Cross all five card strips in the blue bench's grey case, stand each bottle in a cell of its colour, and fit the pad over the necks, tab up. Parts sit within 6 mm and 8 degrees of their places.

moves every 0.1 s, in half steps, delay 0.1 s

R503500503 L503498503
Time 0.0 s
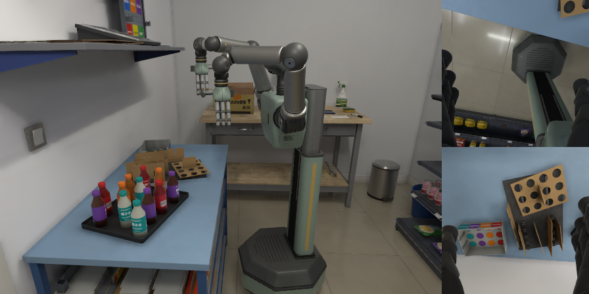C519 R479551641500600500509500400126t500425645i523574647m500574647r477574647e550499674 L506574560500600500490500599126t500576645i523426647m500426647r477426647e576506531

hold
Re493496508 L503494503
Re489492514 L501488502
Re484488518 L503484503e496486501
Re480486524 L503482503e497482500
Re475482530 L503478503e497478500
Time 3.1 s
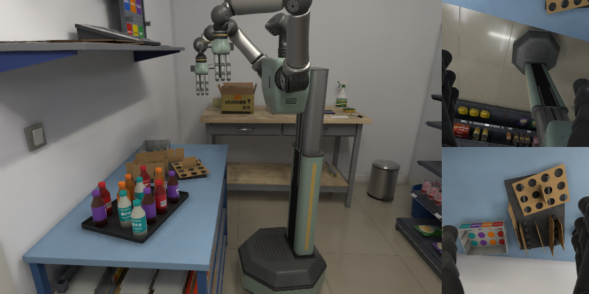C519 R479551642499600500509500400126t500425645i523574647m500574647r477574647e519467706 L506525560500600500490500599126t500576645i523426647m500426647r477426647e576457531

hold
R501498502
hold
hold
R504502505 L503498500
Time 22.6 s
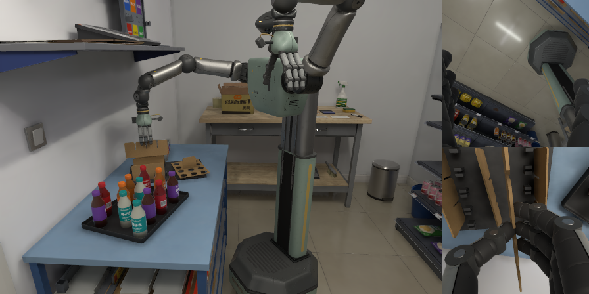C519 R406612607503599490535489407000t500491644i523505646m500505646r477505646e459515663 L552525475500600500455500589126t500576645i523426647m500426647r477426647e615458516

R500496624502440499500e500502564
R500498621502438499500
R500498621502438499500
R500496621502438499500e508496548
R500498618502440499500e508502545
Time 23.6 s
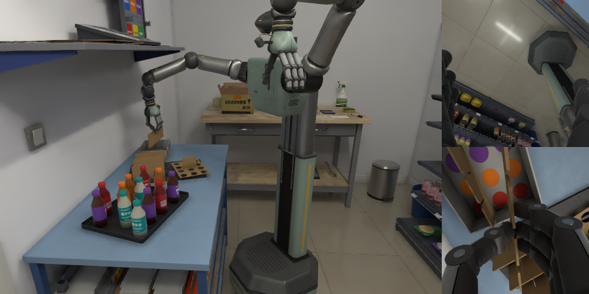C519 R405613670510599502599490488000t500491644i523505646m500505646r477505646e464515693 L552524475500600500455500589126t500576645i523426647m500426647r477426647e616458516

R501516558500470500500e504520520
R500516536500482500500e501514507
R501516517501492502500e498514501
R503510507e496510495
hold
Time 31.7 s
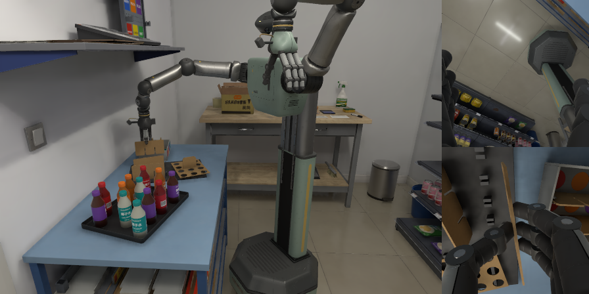C519 R397617640494599509477490597000t500491644i523505647m500506646r477507646e459519674 L552525475500600500455500589126t500576645i523426647m500426647r477426647e616458516

R497458623498510504500r500487494
R495480627498510507500
R495492627498510507500
R495492627499510506500
R496492613499508506500
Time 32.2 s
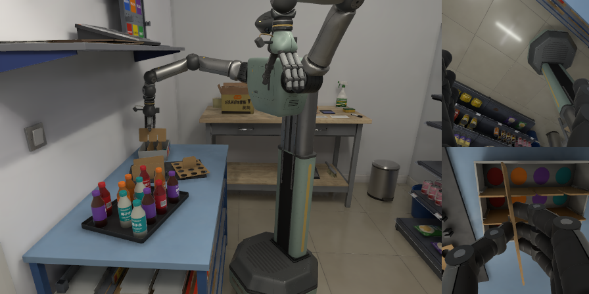C519 R395611675489599508487491599000t500491644i523505647m500506646r477507646e466516700 L552524475500600500455500589126t500576645i523426647m500426647r477426647e615458516

R498496599499508506500
R499498578499508506500
R501502558501506504500
R500512536
R501520520
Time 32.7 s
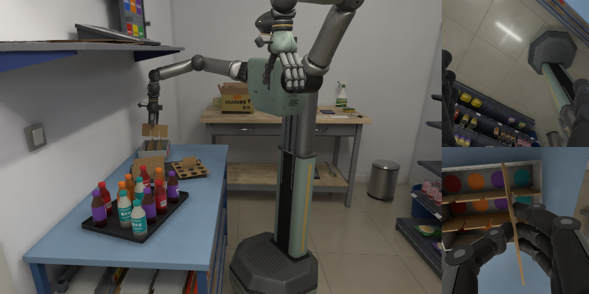C519 R394612695486599508493491599000t500491644i523505647m500506646r477507646e471518711 L552524475500600500455500589126t500576645i523426647m500426647r477426647e615458516

R502514506
R503504500
hold
hold
hold
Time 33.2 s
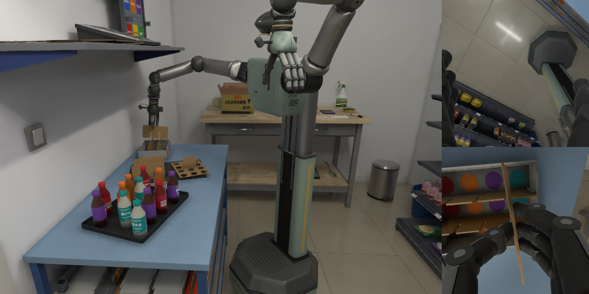C519 R394614696486599508492490599000t500491644i523505647m500506646r477507646e471519711 L552524475500600500455500589126t500576645i523426647m500426647r477426647e615458516

hold
R503496497
hold
R503496497
hold
hold
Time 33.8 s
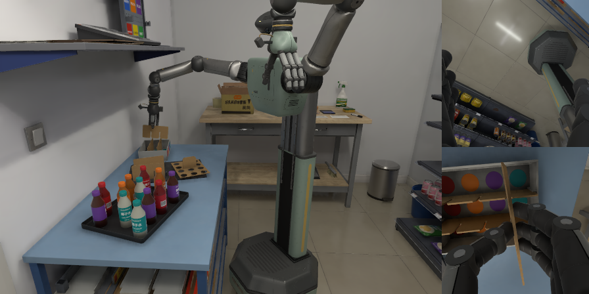C519 R394614696486599508492490599000t500491644i523505647m500506646r477507646e471519711 L552524475500600500455500589126t500576645i523426647m500426647r477426647e615458516

R503498497501508502500
R502500496503514503500
R502506496
R502510499
R503514500
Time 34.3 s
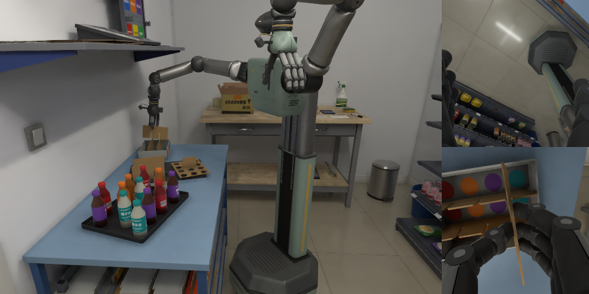C519 R394616695485598510499489599000t500491644i523505647m500506646r477507646e471520710 L552524475500600500455500589126t500576645i523426647m500426647r477426647e615458516

R503516500
R503518500
R503516500
R504514499
R504514499
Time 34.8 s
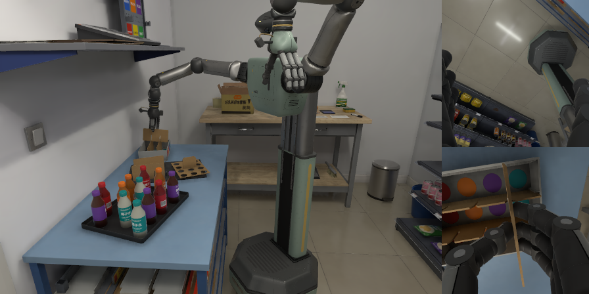C519 R394620695485598510499489599000t500491644i523505647m500506646r477507646e470522709 L552524475500600500455500589126t500576645i523426647m500426647r477426647e615458516

R506514501
R506514501500500500500
R504512499500500497500
R504514502
R503518503501502494500
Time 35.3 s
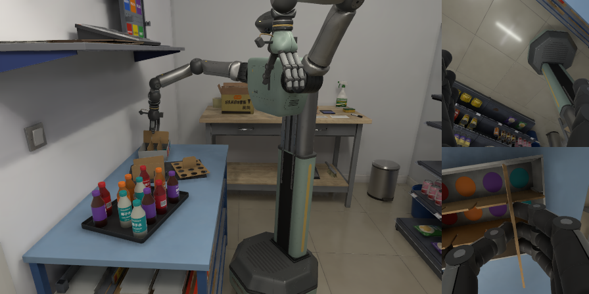C519 R394623695486598511498489599000t500492644i523505647m500506645r477507646e469523708 L552524475500600500455500589126t500576645i523426647m500426647r477426647e615458516

R501520502501502492500t500522488i500484492m500489495r500486494
R500524503501500492500
R500524503501500492500
R498524501501500492500
R500526500499500493500
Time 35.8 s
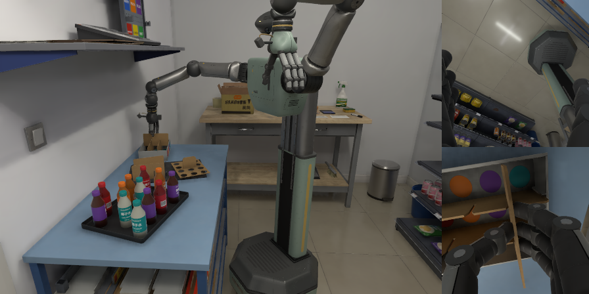C519 R393629695494599511498488599000t500492644i523505647m500506646r477507647e464527699 L552524475500600500455500589126t500576645i523426647m500426647r477426647e615458516

R500530500501500494500
R503536500501500494500
R500534500
R502528499500500497500
R503522500
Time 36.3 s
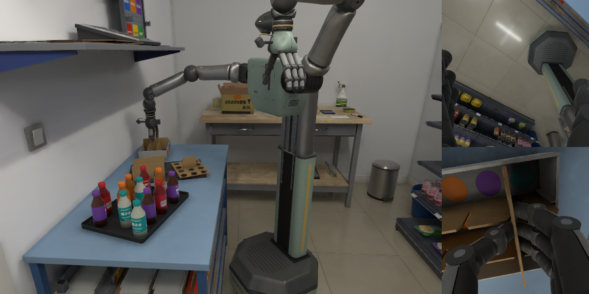C519 R392637695499599512498488599000t500492644i523505647m500506646r477508647e461533691 L552524475500600500455500589126t500576645i523426647m500426647r477426647e615458516

R503516500m500488495r500485492
R503508500
hold
hold
hold
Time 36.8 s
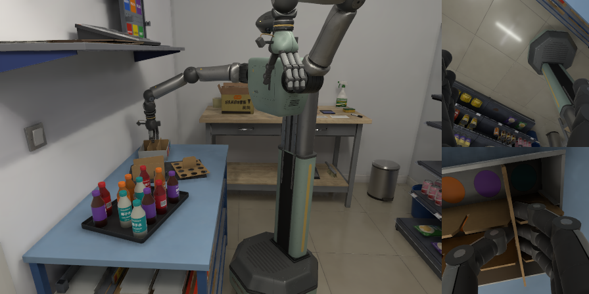C519 R392638695498599512498488599000t500492644i523504647m500506646r477508647e461535691 L552524475500600500455500589126t500576645i523426647m500426647r477426647e615458516

R501504502t500511495i500492497m500494498r500492497
R501500502t500499500i500499500m500499500r500499500
Ri500501500m500501500r500501500
hold
Rt500500499i500501499m500501499r500501499
R504494499t500499500m500501500r500501500
